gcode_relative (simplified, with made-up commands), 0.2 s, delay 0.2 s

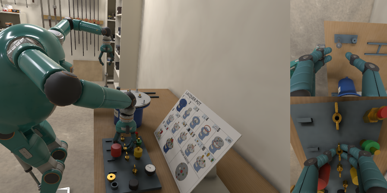R 432 -343 29, 1 0 -100, 100 0 1, 8, tips 0 -14 145, 12 12 147, -12 11 147. L 395 423 248, 1 0 -100, 100 -1 1, 34, tips 0 26 145, 12 -25 147, -12 -25 146. Base. Camera 296 -1024 561, 27 89 -37, 96 -26 9

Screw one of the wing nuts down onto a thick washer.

T1 G91 G1 X-4.2 Y29.5 Z32.5 A0.0 B0.0 C-1.1 S0.0
T2 G91 G1 X0.0 Y0.0 Z0.0 A0.0 B0.0 C0.0 S34.0
